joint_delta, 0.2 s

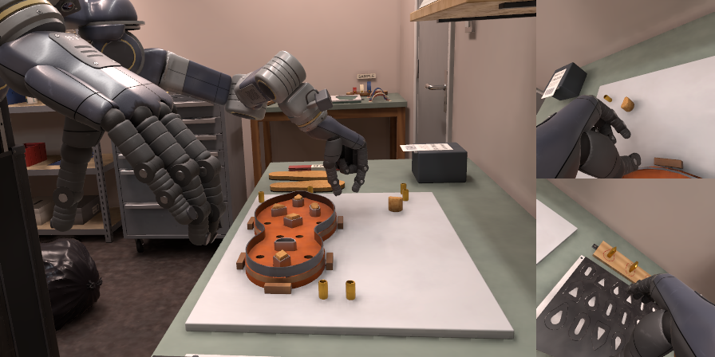R joints 85 69 -48 102 71 -97 2, 417 -443 215, 0 0 -100, 100 0 0, 96, tips 15 -12 123, 21 106 124, 4 106 125, -13 107 122, -28 104 102. L joints 32 69 -82 96 33 -99 89, 539 151 75, 1 -3 -100, -83 -56 0, 12, tips 16 -28 125, 15 -66 126, 6 -44 74, -10 -41 66, -21 -39 60. Torso joints 572. Base. Camera 593 -780 331, -20 95 -24, 98 20 -6

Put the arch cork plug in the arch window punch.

L420516542343491443583502t500502500i500499500m500500500r500500499l500500500 B500500500
